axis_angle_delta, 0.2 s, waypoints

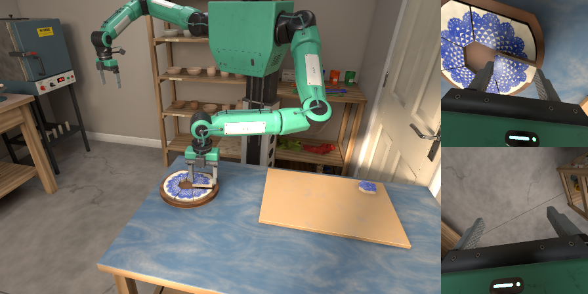R 421 -573 240, 0 0 -100, 0 100 0, 110. L 603 141 49, 0 0 -100, -44 90 0, 71. Base. Camera 1214 635 611, -72 -50 -48, -56 83 -1

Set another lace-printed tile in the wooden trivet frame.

right position: 0.0 0.0 0.0; rotation: -0.70 -0.70 0.10 0.1
left position: 0.1 0.0 -0.4; gripper: 6.5
base: 0.0 0.0 0.0
